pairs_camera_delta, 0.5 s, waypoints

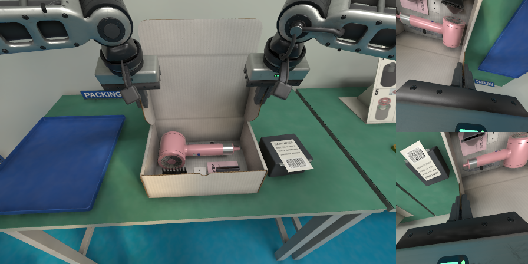R 155 -83 464, -1 44 90, -100 1 -1, 3. L -135 -73 452, -2 44 90, -100 5 -5, 3. Base. Head -4 44. Camera 510, 0 -72 -69

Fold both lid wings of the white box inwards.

R: position x=+0 y=+37 z=-4 rotation rx=+9.8 ry=+0.4 rz=+1.3 grip=+2 | L: position x=+3 y=+45 z=-1 rotation rx=+10.3 ry=-0.8 rz=-0.8 grip=+1 | base forward=+0 left=+0 turn_left=+0.0 | head pan=+0.1 tilt=+0.0
